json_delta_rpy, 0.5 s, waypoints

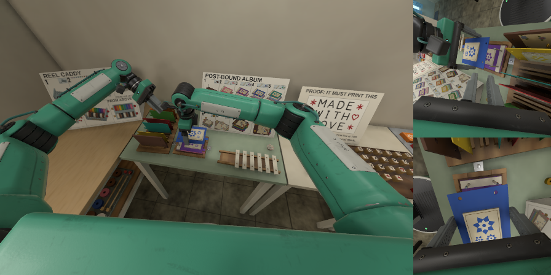R 554 114 906, 5 2 -100, 100 -5 5, 99. L 619 245 991, -30 -69 -65, 5 67 -74, 18. Camera 133 7 1391, 64 4 -77, 6 -100 0

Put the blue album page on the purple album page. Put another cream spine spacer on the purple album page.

{"right": {"position": {"x": 7.2, "y": -3.9, "z": -15.0}, "rotation": {"roll": -0.8, "pitch": 2.2, "yaw": -3.1}, "grip": 0.85}, "left": {"position": {"x": 0.8, "y": 3.0, "z": -2.3}, "rotation": {"roll": 2.1, "pitch": 0.4, "yaw": 5.0}}}
